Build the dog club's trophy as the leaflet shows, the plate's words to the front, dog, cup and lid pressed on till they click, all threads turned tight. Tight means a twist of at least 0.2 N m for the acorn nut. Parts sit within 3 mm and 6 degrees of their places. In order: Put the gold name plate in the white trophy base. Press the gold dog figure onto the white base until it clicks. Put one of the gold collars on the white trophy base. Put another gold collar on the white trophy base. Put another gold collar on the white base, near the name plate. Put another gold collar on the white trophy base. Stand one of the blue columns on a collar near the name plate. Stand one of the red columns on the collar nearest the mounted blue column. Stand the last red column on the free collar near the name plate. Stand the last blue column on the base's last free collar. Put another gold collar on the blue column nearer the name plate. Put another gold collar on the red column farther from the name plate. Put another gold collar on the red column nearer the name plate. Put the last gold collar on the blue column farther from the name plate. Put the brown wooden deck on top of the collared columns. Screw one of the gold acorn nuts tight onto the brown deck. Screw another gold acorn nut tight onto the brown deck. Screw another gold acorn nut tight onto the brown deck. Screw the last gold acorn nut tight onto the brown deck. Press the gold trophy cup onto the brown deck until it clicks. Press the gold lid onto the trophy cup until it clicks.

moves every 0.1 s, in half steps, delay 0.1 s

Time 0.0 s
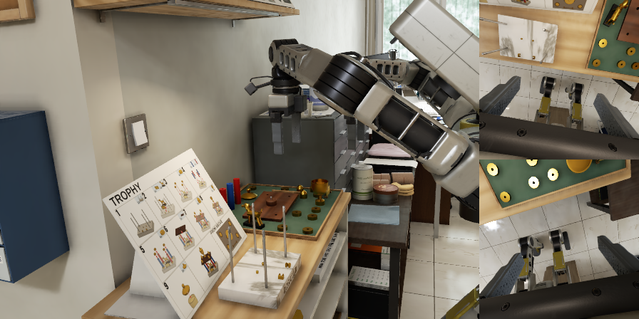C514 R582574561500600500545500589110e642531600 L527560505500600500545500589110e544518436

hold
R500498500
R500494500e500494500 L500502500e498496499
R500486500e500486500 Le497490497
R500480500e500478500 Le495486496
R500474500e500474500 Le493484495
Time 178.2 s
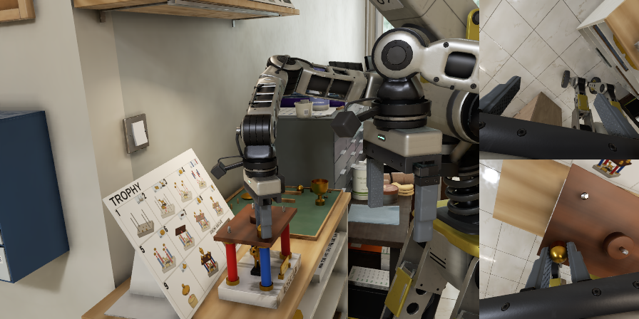C514 R508595461500600500487500599025e526519527 L551560389500600500482500598110e614522358

R497500501500612500500
R497500501500612500500e508480490
R497500501502610501500
R497500501502610501500
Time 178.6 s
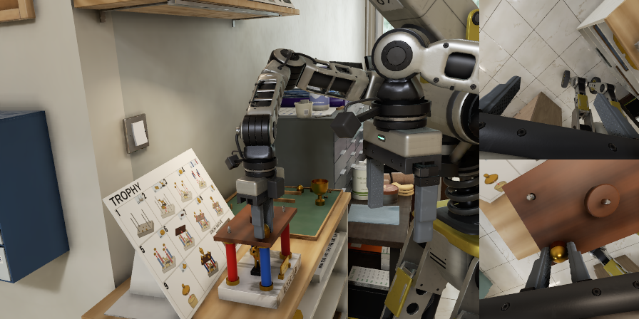C514 R508595460500600500565500576025e528515525 L551560389500600500482500598110e614522358

R497500503502612501500e509480488
R497500503500596500510
R499500504500518500509
R500500500500434500500e496508505
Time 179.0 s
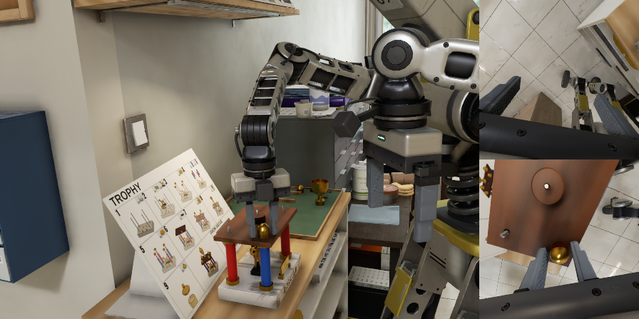C514 R507595461500600500599500516035e529512523 L550560389500600500482500598110e614522358

R502500501502396501500
R502500501502390501500
R500502500500390500500e493518512
R500502500500390500500
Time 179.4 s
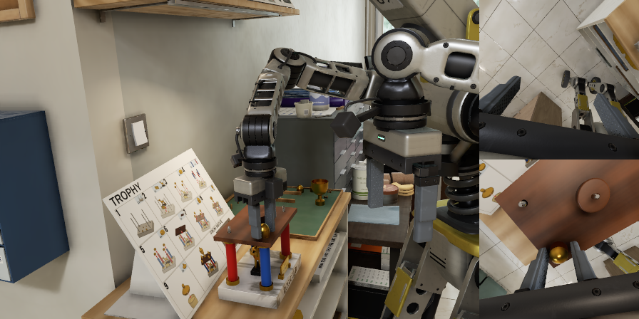C514 R508595461500600500561500579034e528515525 L550560389500600500482500598110e614522358

R500500500500390500500
R500500500500390500500e495514507
R500500500500388500500
R500498500500388500500
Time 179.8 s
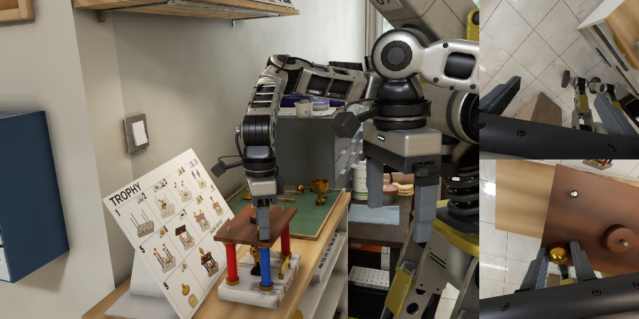C514 R507595461499600500482500598034e526518527 L550560389500600500482500598110e614522358

R500500500501390498500e496514505
R500502500500390500500
R500500500500390500500
R499500502502390501500e497512501
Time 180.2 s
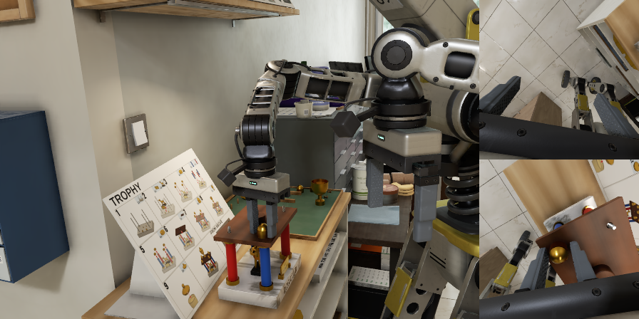C514 R508595461500600499415500553034e525522529 L550560389500600500482500598110e614522358

R500500500500390500500
R501500498500390500500e499506502
R500500500500390500500
R500500500500388500500
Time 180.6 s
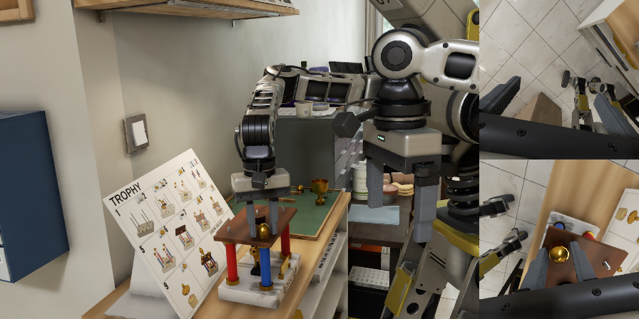C514 R507595461500600500404500473034e525524529 L550560389500600500482500598110e614522358

R499502502500390500500e497512501
R498500499500390500500
R498500499500390500500e500504500
R500500500500390500500
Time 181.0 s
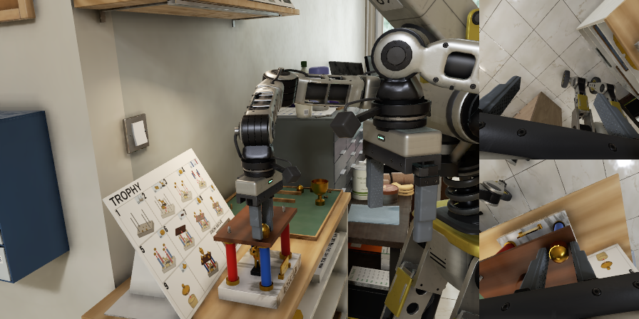C514 R507595461500600500456500410034e524527530 L550560389500600500482500598110e614522358

R501500498500388500500
R501500498500388500500e499508502
R500500500500390500500
R500500500500390500500e499506502
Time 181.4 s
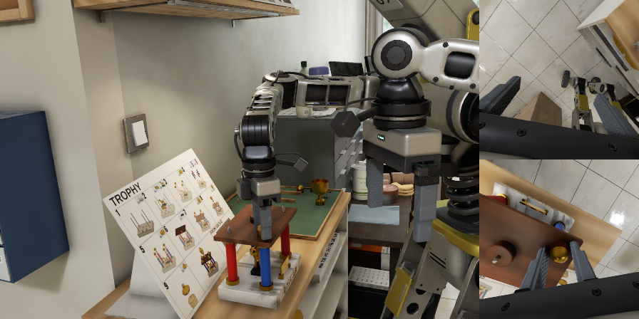C514 R507595461500600500537500407034e524529530 L550560389500600500482500598110e614522358

R500500500500390500500
R500500500500398500500e500500500
R500500500500436500500
R500500500500476500500
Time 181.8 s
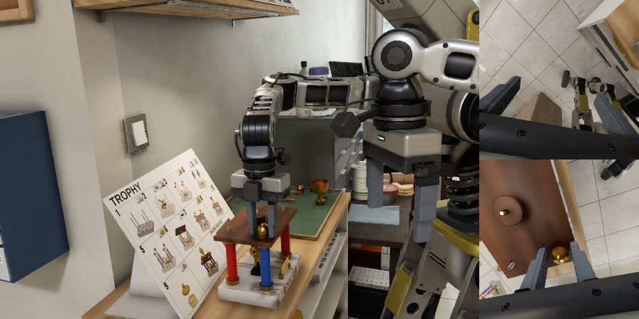C514 R507595461500600501591500458034e524530530 L550560389500600500482500598110e614522358

hold
R500500500
R500500500498510499488
R500500500498548499500
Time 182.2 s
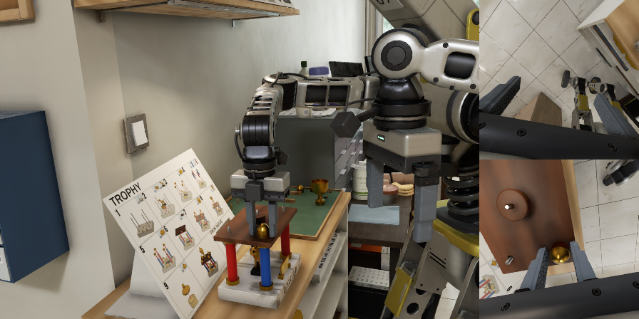C514 R507595461500600501592500462031e524530530 L550560389500600500482500598110e614522358

R497500501500588500500
R498500499500606500500e501494498
R497500501500610500495
R497500501500612500500e501490498
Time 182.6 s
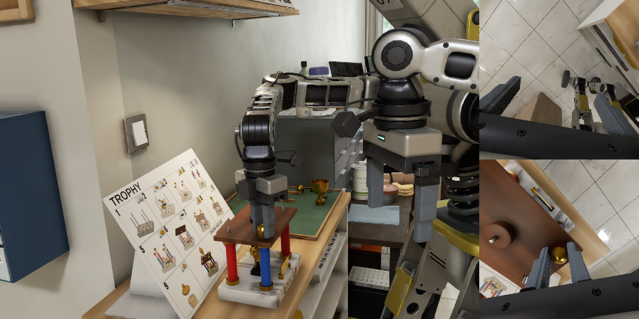C514 R508595461500600500551500414025e524529530 L551560389500600500482500598110e614522358

R497500501500612500500
R497500501502610501500e501492496
R497500501502610501500
R497500501500612500500e503484499
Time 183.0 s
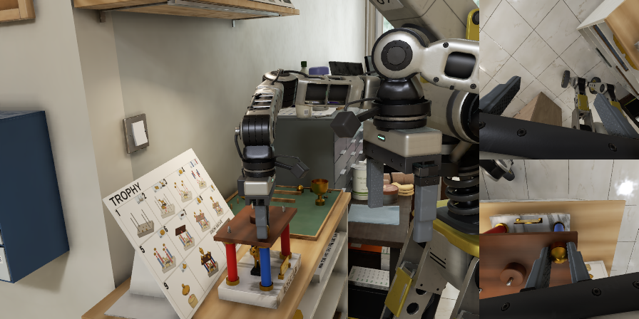C514 R508595461500600500471500404025e524528530 L550560389500600500482500598110e614522358

R497500501500612500500
R499500502502610501500
R499500502502610501500e502488494
R499500502500610500500
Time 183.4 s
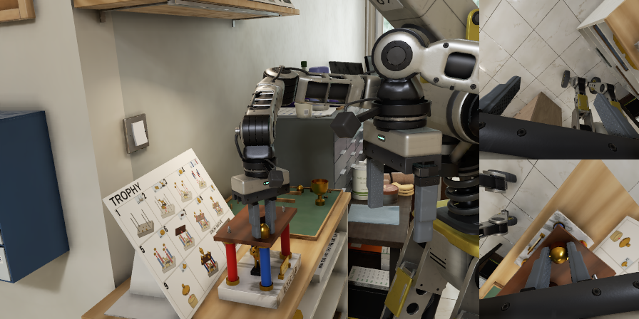C514 R508595461500600500409500458025e525526529 L550560389500600500482500598110e614522358

R499500502500610500500
R499500502500612500500e503486497
R499500502500612500500
R499500502500610500500e504484495
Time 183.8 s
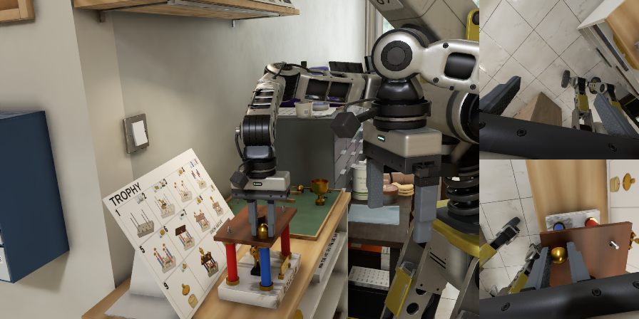C514 R508595461500600500408500539025e525523529 L550560389500600500482500598110e614522358

R499500502500610500500
R499500502500612500500
R499500502500612500500e505482493
R499500502500610500500
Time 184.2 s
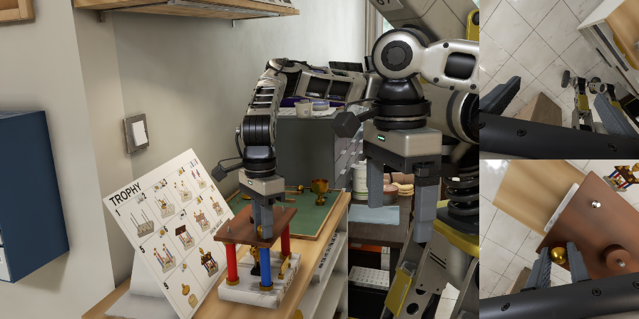C514 R508595461500600500467500594025e526521528 L550560389500600500482500598110e614522358

R499500502500610500500
R500500500500610500500e507480492
R500500500500610500500
R500500500500610500500
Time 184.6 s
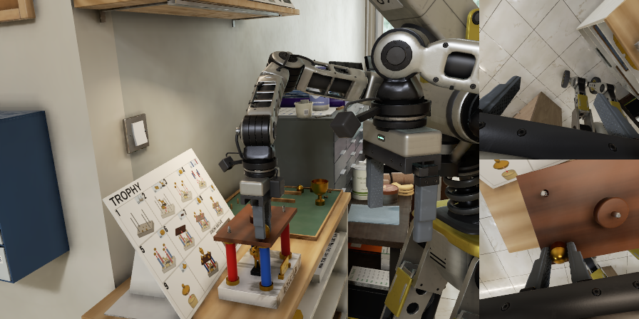C514 R508595461500600500547500588025e527517526 L550560389500600500482500598110e614522358

R500500500500612500500e508482490
R500500500500612500500
R500500500500596500510
R500500500500520500509e503494497
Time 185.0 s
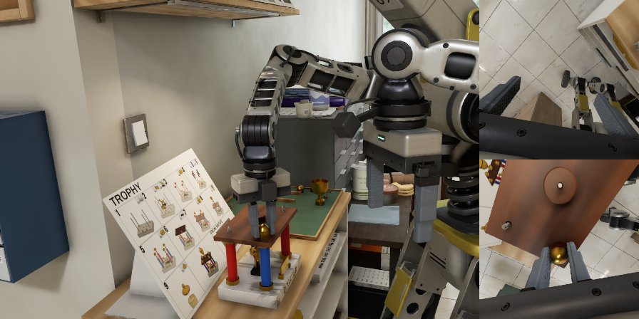C514 R508595461500600500597500525025e529513524 L551560389500600500482500598110e614522358

R500500500500440500500
R500500500500404500500
R500500500500396500500e493516508
R500500500500396500500
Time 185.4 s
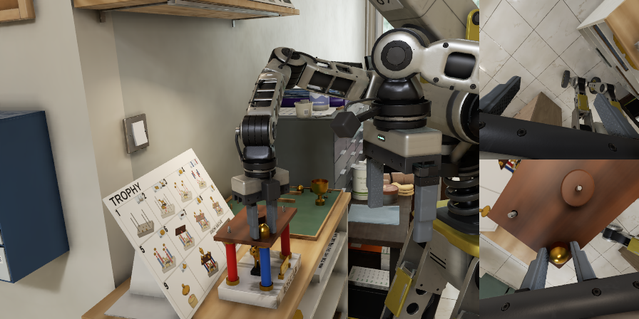C514 R508595461500600500579500562034e528514525 L550560389500600500482500598110e614522358

R499500502500396500500
R500502500500396500500e495512507
R500502500500396500500
R500500500500398500500
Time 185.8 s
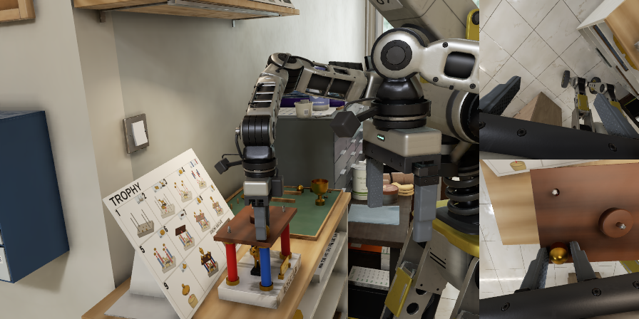C514 R507595461500600500512500599034e527517527 L550560389500600500482500598110e614522358

R500500500500398500500
R502500501500396500500e497510503
R500500500500396500500
R500500500502396501500
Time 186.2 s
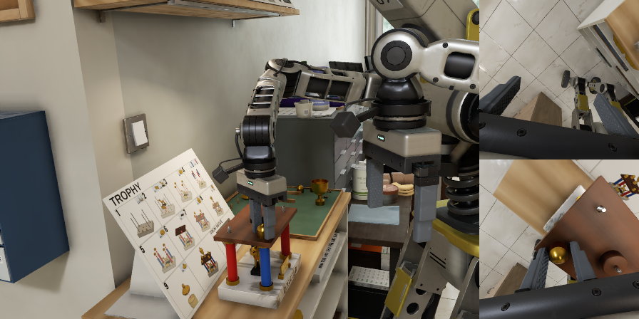C514 R508595461500600499438500579034e526521528 L550560389500600500482500598110e614522358

R499500502502398501500e497510501
R500500500500398500500
R500500500500396500500
R500500500500396500500e497512501
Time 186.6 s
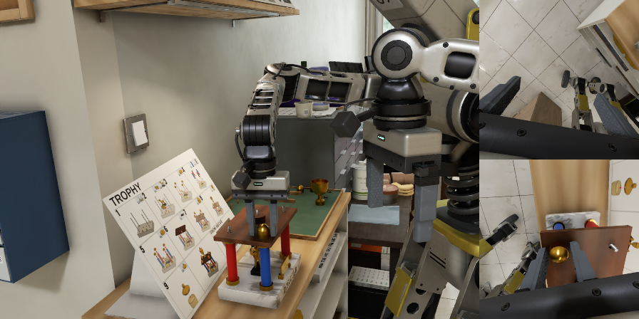C514 R508595461500600500401500513034e525523529 L550560389500600500482500598110e614521358

R498500499500396500500
R500500500500396500500e499506502
R500500500500398500500
R500500500500398500500
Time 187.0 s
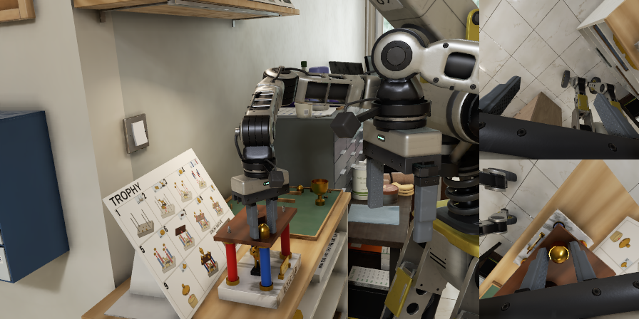C514 R507595461500600500421500439034e525526530 L550560389500600500482500598110e614522358

R500500500500396500500e499504502
R500500500500396500500
R501500498500396500500
R500500500500396500500
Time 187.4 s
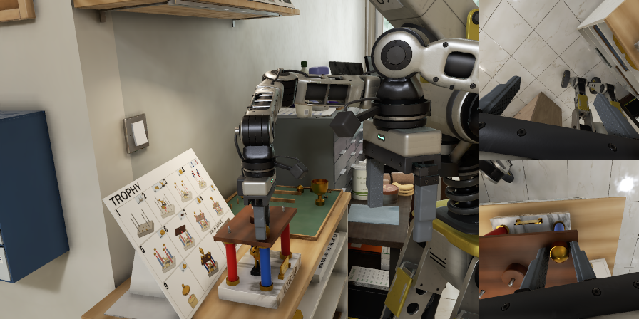C514 R508595461500600500486500401034e524527530 L550560389500600500482500598110e614522358

R498500499500412500486e500504500
R500500500500486500500
R500500500500566500500
R499500502500604500500e501490498
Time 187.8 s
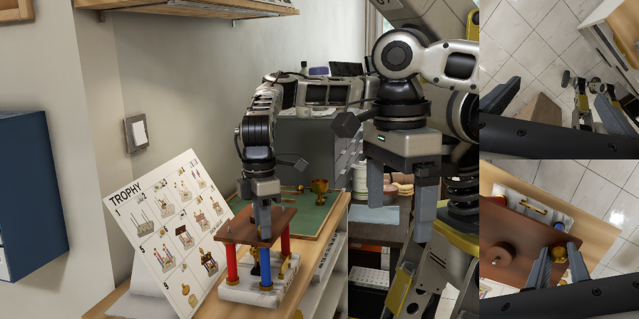C514 R507595461500600500519500402025e524529530 L551560389500600500482500598110e614522358

R499500502500610500500
R499500502500610500493
R499500502500610500504e501486496
R499500502500610500500
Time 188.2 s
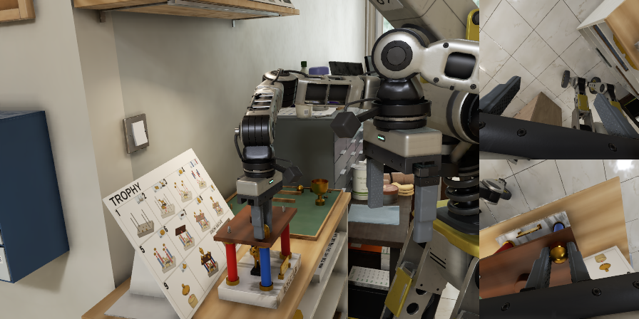C514 R507595461500600499441500420024e524528530 L550560389500600500482500598110e614522358

R499500502502610501500
R499500502502610501500e503486497
R499500502500610500500
R499500502500610500500
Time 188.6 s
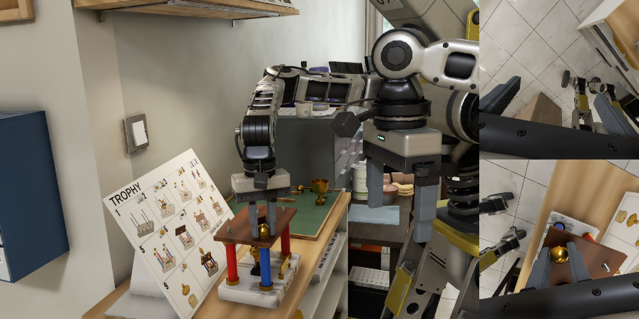C514 R508595461500600500401500489024e525525529 L550560389500600500482500598110e614522358

R499500502500610500500e502488494
R499500502500610500500
R499500502500610500500e504484495
R499500502500610500500
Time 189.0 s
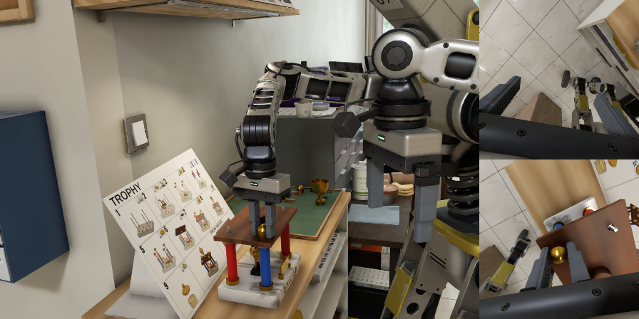C514 R508595461500600500425500566024e525522529 L551560389500600500482500598110e614522358

R499500502500610500500
R499500502500610500500e505482493
R499500502500610500500
R499500502500612500500
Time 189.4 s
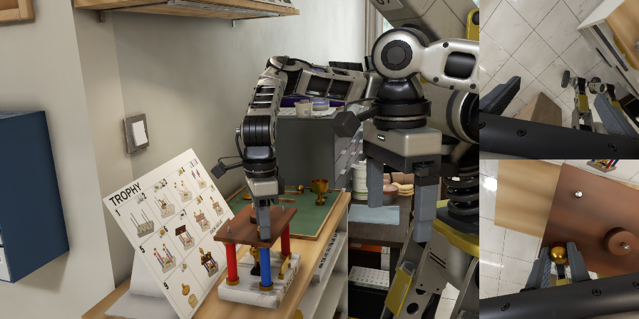C514 R508595461500600500497500600025e526519527 L550560389500600500482500598110e614522358

R497500501500612500500e506484490
R497500501500612500490
R500500500500604500490
R500500500500566500490
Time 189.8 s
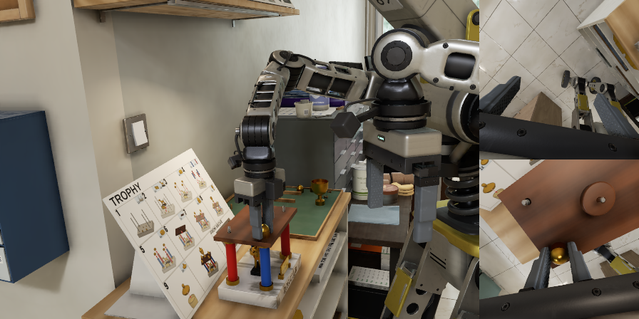C514 R507595461500600500571500570026e527516526 L550560389500600500482500598110e614522358

R500500500500524500500
R500500500e503492497
hold
R500500500500502500504
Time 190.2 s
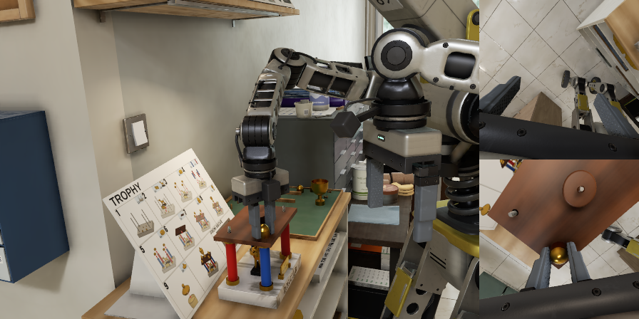C514 R508595461500600500583500556025e528515525 L550560389500600500482500598110e614522358

hold
hold
R500500500500532500500
R500500500500556500500
R500500500500542500500
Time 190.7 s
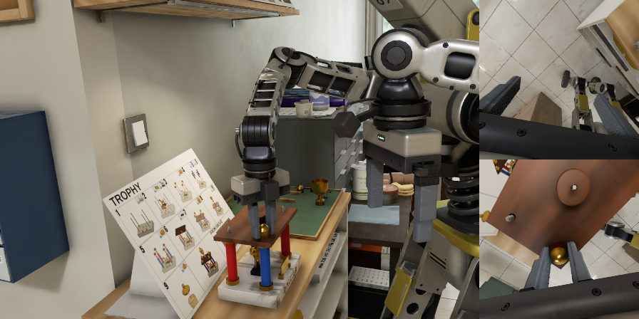C514 R508595461500600500590500543026e528514525 L550560389500600500482500598110e614522358

R500500500500516500490
R500500500500504500490
hold
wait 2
R500500500500500500512
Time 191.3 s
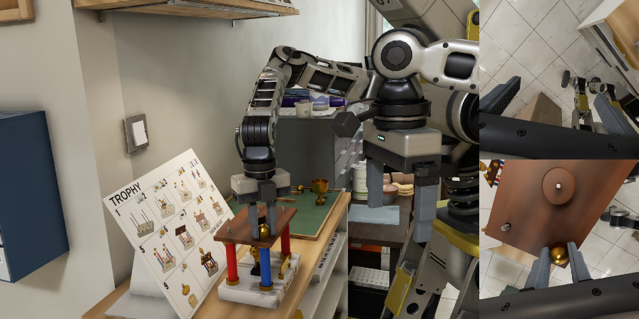C514 R508595461500600500595500531026e528514524 L550560389500600500482500598110e614522358

hold
hold
hold
R500488500
R500468500
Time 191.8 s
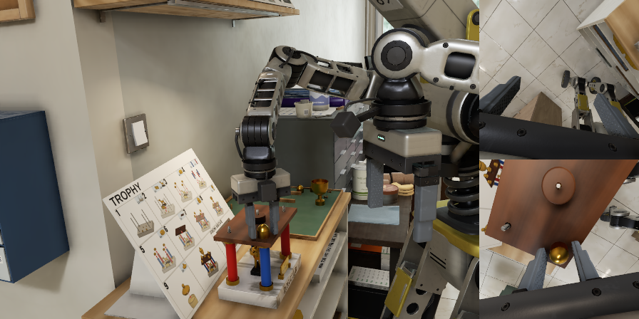C514 R508595461500600500595500532038e528514524 L550560389500600500482500598110e614522358

R500448504500498500500
R504432512500494500500e510460517
R508438529500486500500
R513464550500476500500
